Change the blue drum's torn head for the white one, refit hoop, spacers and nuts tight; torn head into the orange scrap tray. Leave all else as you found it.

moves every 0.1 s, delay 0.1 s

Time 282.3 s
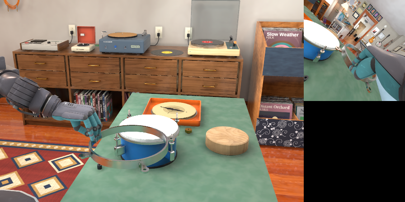C520 R458601464541591496591460505000t520545619i521561622m504553622r488551619l473555607e394567478

R510478542499493498500
R510487546499493498500
R511496547499494499500
R511502547499494499500
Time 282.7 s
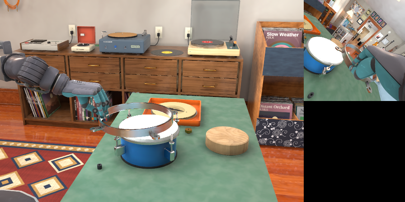C520 R462590481541591498590460514000t520545619i521561622m504553622r487550618l473555607e397558490

R511507547499493498500
R510511544500494498500
R509514540500495499500
R508515535499496499500
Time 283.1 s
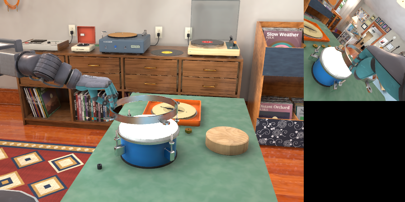C520 R466593501542591501589459522000t520545619i521561622m504553622r487550618l473555607e400561504

R506516530499496499500
R505517523500497499500
R504517516500498499500
R502516509500498499500
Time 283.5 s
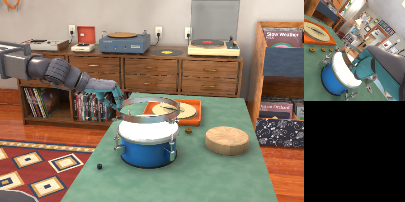C520 R469600514541591502587460527000t520545619i521561622m504553622r487550618l473555607e403566513

R500514504
R500509501
R500504500
hold
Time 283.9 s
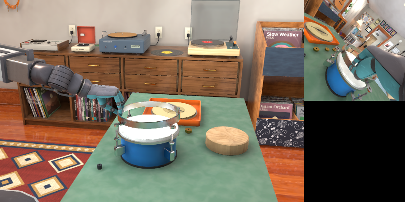C520 R470605516541591503587460529000t520545619i521561622m504553622r487551618l473555607e404571515

hold
hold
R500501499501501498500
R499502497502501497500
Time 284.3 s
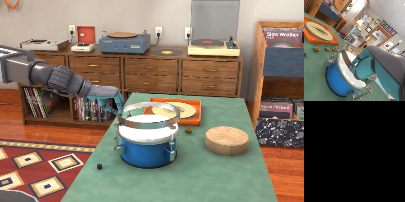C520 R470606516541591503587460529000t520545619i521561622m504553622r487551618l473555607e404571515

R498502496502501497500
R499501496502501497500
R500502497
R500503499
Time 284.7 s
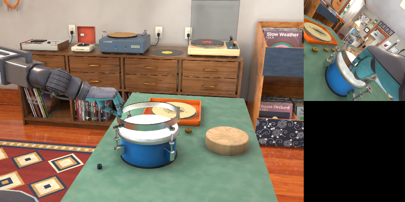C520 R469606515544590506586457526000t520545619i521561622m504553622r487551618l473555607e402573513

R500504500
R500505500
R500506500
R500506500
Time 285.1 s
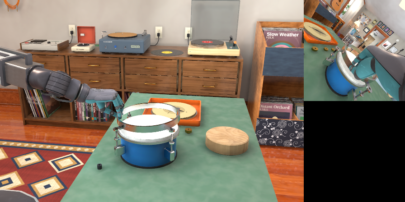C520 R469608514544590506586456526000t520545619i521561622m504553622r487550618l473555607e402574513

R500505500
R500505501
R500505501500500500500
R501504500500500501500
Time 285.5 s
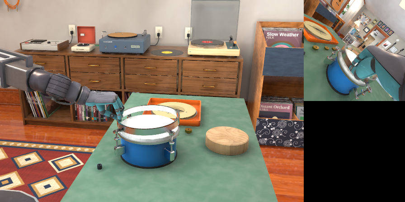C520 R469610514544590506586456526000t520545619i521561622m504553622r487550618l473555607e402576513

R501504500500500501500
R501504500500500502500
R500503500501500502500
R500503500501500501500
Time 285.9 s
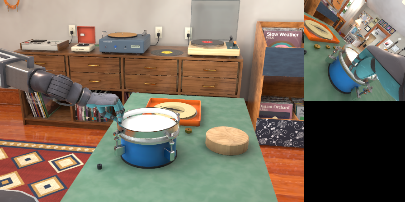C520 R469612514541591506588459526000t520545619i521561622m504553622r487551618l473555607e403576513

R500504500500500501500
R501505501
hold
R500501500
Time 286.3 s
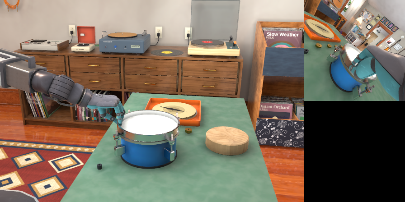C520 R469614514538592507589462525000t520545619i521561622m504553622r487551618l473555607e405577512

hold
hold
R500501500500500500500t501538472i499471488m502485491
Rt498514493i500490497m501495497r500499500
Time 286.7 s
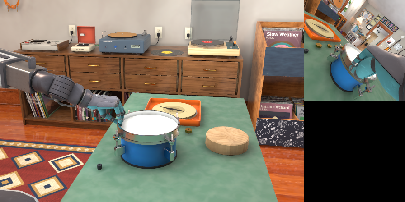C520 R469614514538592507589462525000t520545619i521561622m504553622r487551618l473555607e404577512

Rt500499500i500501500m500501500r500501500
Rl500501500
Rt499499500r500501500l500502500
Rt499500499i500501500m500500499r500501500
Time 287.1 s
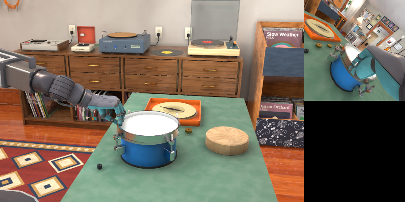C520 R469614514538592507589462525002t521542620i521563623m503555622r487552619l473555607e405577512

Rt500498499i500503500m500503499r500503500l500504500
R501500500t498493500i500506500m500507500r500508500l500506501
Rt496490501m501508500r500509500l500506501
Rt496493502i500503500m501505501r500507501
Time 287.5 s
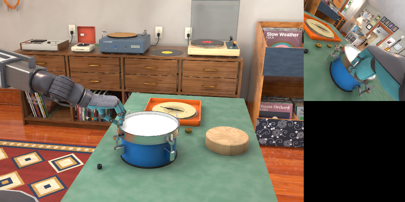C520 R469614514538592507589462525007t520540619i521566623m503558622r487555619l473559607e405577512

R500501501t497494502i500503500m500504501r500507501l500505500
R500500501i500501500l500505500
Rt499496501i500501500m500503500r500505500l500505500
R500499500l499505500
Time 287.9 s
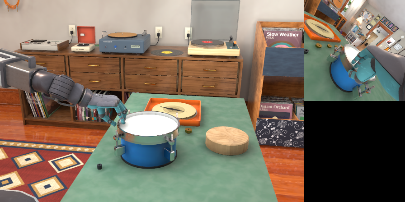C520 R469613515538592507589462525021t516531622i521570623m504564623r487564620l473566608e405576512

R500498500i500499500
R500496500i500498500
R501495500i500497500
R501492500i500497500
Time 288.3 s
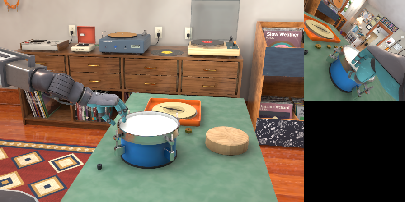C520 R469612514538592507589462526024t515529622i521569623m504566623r487567619l472570608e404575512

R500490500
R500490500
R500491500
R501495500
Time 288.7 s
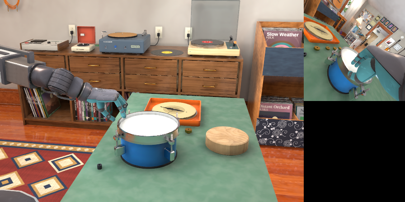C520 R469607514538592507589462525023t515529622i521566623m504566623r487567619l472571608e404572512

hold
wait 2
R500501500t500499500i500502500
Rt499491502i501511501m500506502r500496498l500499500
Rt499478503i502524500m500519503r501484491l503489498
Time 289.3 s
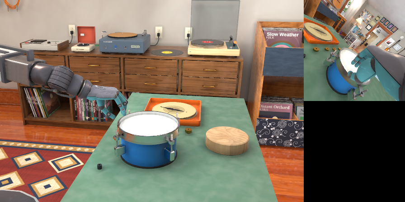C520 R469606514538592507589462525023t515528622i521567623m504566623r487567619l472571608e404570512

Rt500467500i503532497m501531501r503470475l507472487
Rt500469498i502527495m502532498r503473470l509467472
Rm502522497r503480469l507475469
Rr501492481l504489476
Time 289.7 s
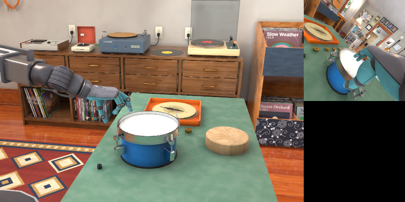C520 R469606514538592507589462525089t515495623i523600620m505598624r490537594l479540591e404570512

Rr501497490l502496486
Rr500499496l502499494
R500498501
R500491501l501499498
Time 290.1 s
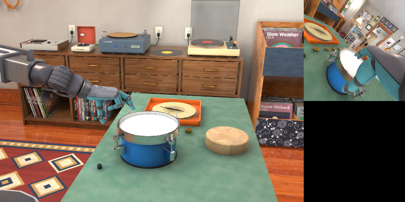C520 R469606514538592507589462525093t515490622i523603619m506604622r491532579l481533573e404570512

R501484500
R501478500
R500478500
R500482500
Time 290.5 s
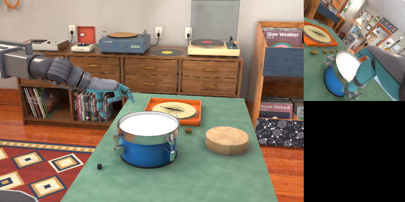C520 R469598514538592506589462525093t515490622i523603619m506604622r491531579l481532571e404565512

R501489500
R501495500
hold
hold
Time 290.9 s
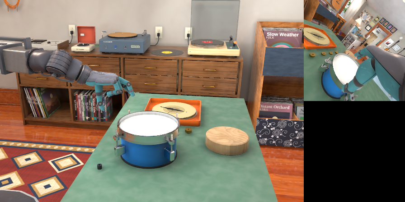C520 R469593514538592507589462525093t515490622i523603619m506604622r491531579l481532571e404560512

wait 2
B502497500
B510486500
B519473500
B526464499
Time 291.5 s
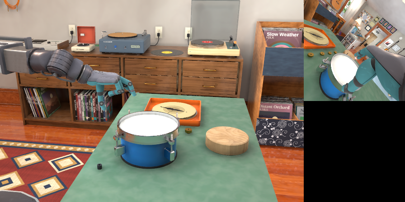C520 R472592512538592506589461525093t515490622i523603619m506604622r491531579l481532571e406560511

B527462499
B523467500
B515478500
B506491500
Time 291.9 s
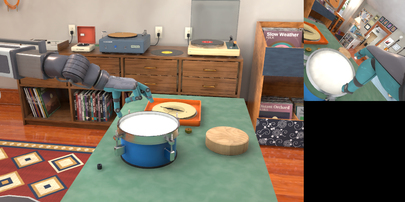C520 R487593499538592507589462525093t515490622i523603619m506604622r491531579l481532571e421560498

hold
hold
hold
hold
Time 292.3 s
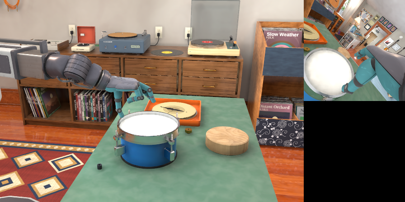C520 R487593499538592507589462525093t515490622i523603619m506604622r491531579l481532571e423560497

hold
R499498508500502501500t500501500i500499500m500498500
R498495517500504502500t500504500i500496501m500495500
R497497530501506503500t500508500i500493502m500491500
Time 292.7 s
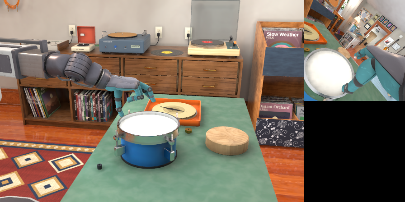C520 R487592501537593506590462524093t515490622i523603619m506604622r491531579l481532571e422559498

R496502542501508503500t500510500i500491503m500489501
R494508552501511505500t500511500m500489500
R493512558502513506500t500511500i500494502m500489500
R493514560502515506500t500511500i500493501m500489500
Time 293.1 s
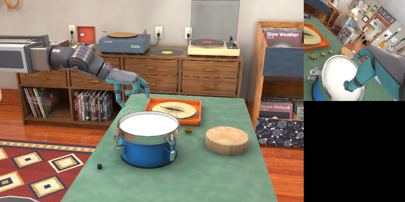C520 R485594519532595503594468510076t515502622i523594622m506591623r491531579l481532571e419558516

R493516560502516507500t500510500i500491501m500488500
R494518559502516508500t500508500i500489501m500488500
R494519558502516508500t500506500i500489500m500488500
R494520557502517507500t500505500i500489500m500489500
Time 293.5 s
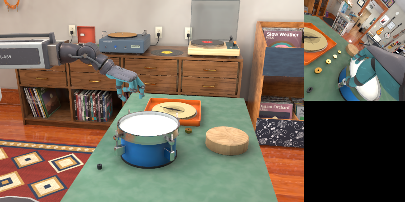C520 R481600545522597499597478487052t515513622i523583623m506577623r491531579l481532571e417560543

R494521557502517507500t500505500m500495500
R494523556502517507500t500506500i500495500m500496500
R494525556503516508500t500507500i500494500
R494528554503515507500t500508500i500494500
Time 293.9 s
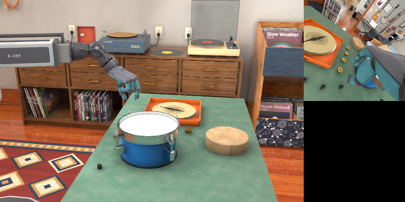C520 R478610570512599498592488463037t515519622i523574623m506569623r491531579l481532571e420564570

R495530552502515507500t501505499i500493500m500496499r500500499
R495533544502513506500t502524491i499484497m500487495r500499496l502500497
R496534535502510505500t500502500i500499500m500501500r500500499l501500500
R498530521501507504500
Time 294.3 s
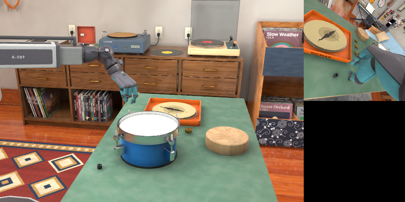C520 R475623590503600499583497445012t516534619i523561622m506561621r491531577l482532569e425572592

R499524511501505503500i501508501
R500514504
hold
hold
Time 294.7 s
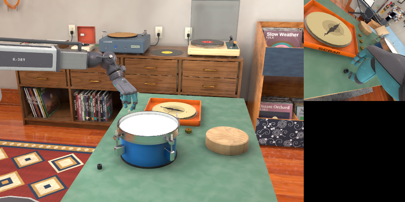C520 R475631595500600500580500439026t515527622i524568623m506568623r491531578l481532570e427579599

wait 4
R500502499
hold
R501501499
hold
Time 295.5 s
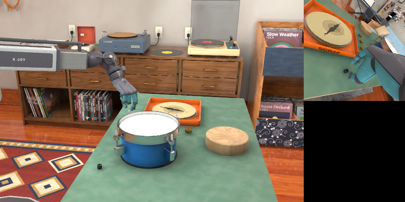C520 R474631595500600500580500440026t515527622i524568623m506568623r491531578l481532570e427579599

R500502500
R500507501
R500512501
R500517501
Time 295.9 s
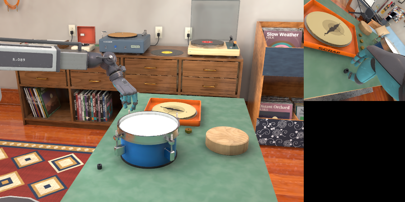C520 R475632595500600500580500440026t515527622i524568623m506568623r491531578l481532570e427580599

R500520501
R500518500
R500514500
hold
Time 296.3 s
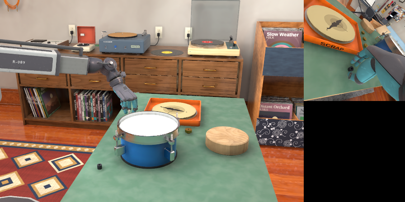C520 R474639596500600500580500440026t515527622i524568623m506568623r491531578l481532570e427585599

hold
hold
Rt500505500i500497500m500497500
Rt500506500i500494500m500493500
Rt500506500i500491499m500490500
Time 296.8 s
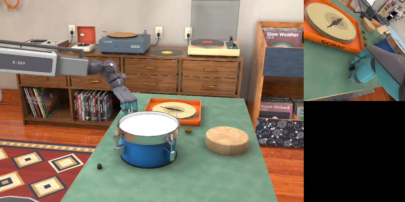C520 R474640596500600500580500440025t515528622i524568623m506568623r491531578l481532570e427587599

Rt500505500i500495500m500495500
Rt500505500i500496499m500496500
hold
hold
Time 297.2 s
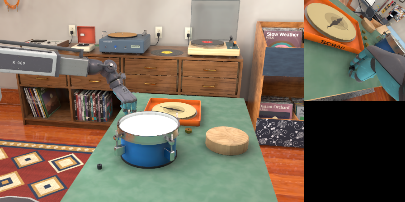C520 R474640596500600500580500440011t515534622i524560622m506560623r491531578l481532570e427587599

Rt500499500i500502501m501500500
Rt500505498m500497499l501500500
Rt501510496i499500500m500495498r500499496l501500497
Rl502499496
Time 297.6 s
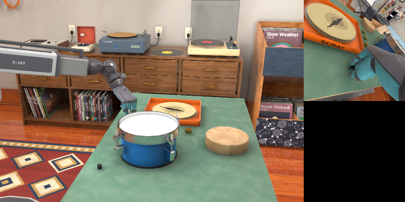C520 R474640596500600500580500440011t515535622i524561623m507560623r491531578l481532570e427587599

Rt500505499r500499496
Rt500505499i500498500m500495498r500499496l502500496
Rt500506498i500497499m500494497r500499496l502500496
Rt500508497r500499496
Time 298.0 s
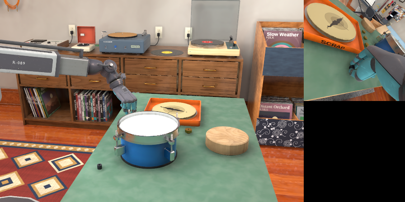C520 R474640596500600500580500440008t516537622i523562623m506559623r491530574l483531566e427587599

Rm499494498r500499496l501500496
Rm499495498r500499496
R501497499r500499496l500500497
R502489498r500499496l500500497
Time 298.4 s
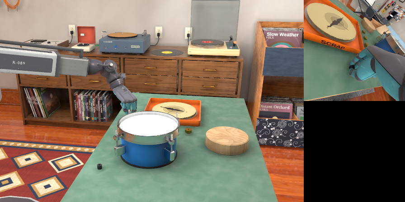C520 R474640596500600500580500440008t516537622i524561622m506559623r492529570l483531561e427587599

R507481491i499497500r500500496
R515476481r500500496
R523473471m500494498l501500499
R528472463t499508497r500500497
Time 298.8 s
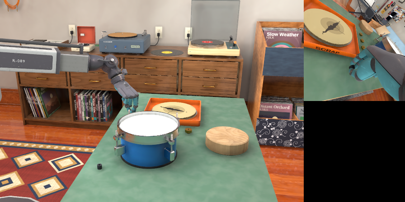C520 R477632592500600500580500440007t516538622i524561623m506558623r492529566l483531558e430580596

R531473458
R533474456t499509497i499496499m500494497
R534475455t499510496m500493497
R534476455
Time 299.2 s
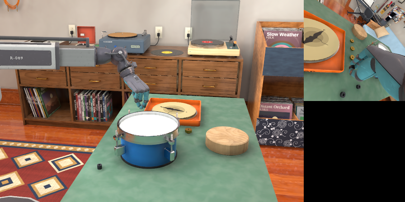C520 R490620574499600500580501440007t516538622i523561623m506558623r492528565l483531557e442570582

R533476455
R534477455
R534479455
R535480455
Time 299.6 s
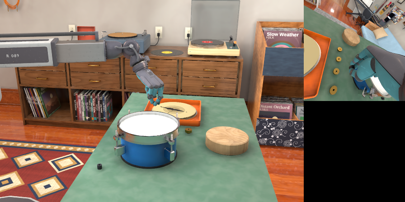C520 R505609555499600500580501440007t515538622i523561622m506558623r492528565l483531557e456561566

R533483456
R530487459
R525493467
R518501476
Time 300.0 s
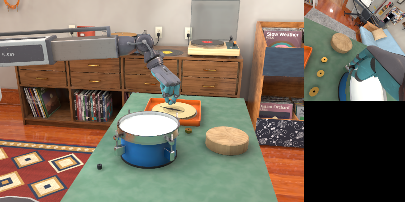C520 R519601536499600500580501440007t515538622i523561622m506558623r492528565l483531557e470554550

R510505486
R504505494
hold
hold
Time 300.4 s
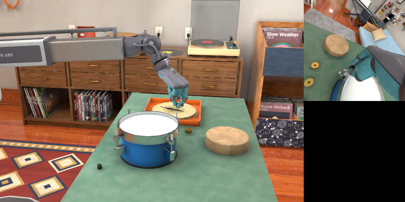C520 R524602529499600500580500440007t515538622i523561622m506558623r492528565l483531557e475555544

hold
hold
R500501501
hold
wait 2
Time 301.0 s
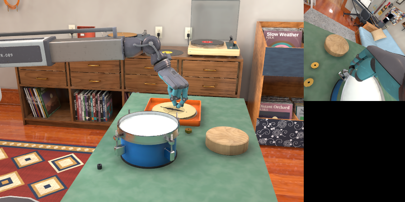C520 R524602530500600500580500440007t515538622i523561622m506558623r492528565l483531557e474555545

R500502500
R499504501
R499506501
R499507501
R499507500t499509497i500496499m499492496
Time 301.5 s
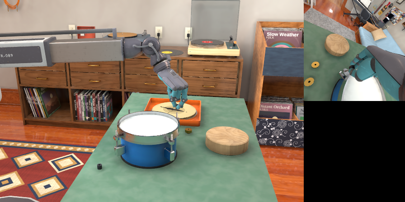C520 R523603530500600500580500440007t515538622i523561622m506558623r492528565l483531557e474556545

R499506500
R500506500
R500507501
R500507500
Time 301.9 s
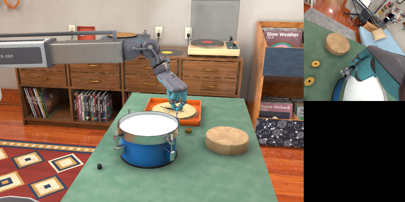C520 R523605530500600500580500440007t515537622i524560622m505557622r492528565l483531557e474558545

R500507500
R500507500t499510496i499498499m500494497
R500506500
R500506500
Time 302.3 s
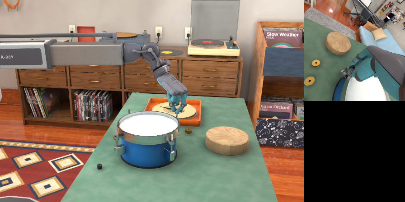C520 R523608530500600500580500440007t515537622i524560622m505558622r492528565l483531557e474560545

R500506500
R500506500
R500507500
R500507500
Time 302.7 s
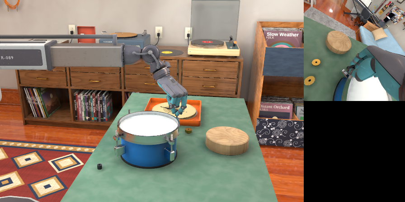C520 R523610530500600500580500440007t515538622i523561622m505558622r492528565l483531557e474562545

R500507500
R500507500
R500507500
R500505500
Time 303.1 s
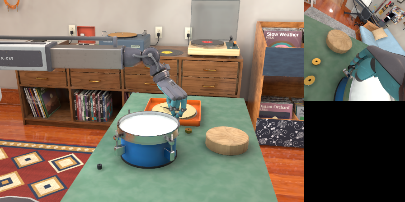C520 R523613530500600500580500440007t515538622i523561622m505558622r492528565l483531557e474564545

hold
hold
Rt499507498i500497500m500495498
Rt500502499i500499500m500498499r500500499
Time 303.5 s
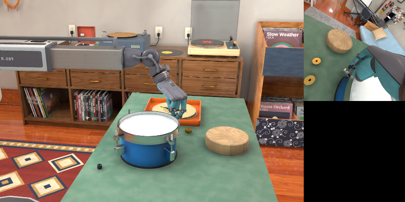C520 R523613530500600500580500440007t515538622i523561622m505558622r492528565l483531557e474565545

Rt500499500i500501500m500501500r500500499
Rr499500500
Ri500502500m500501500r499500500
Rt500499500m500501500r500500499
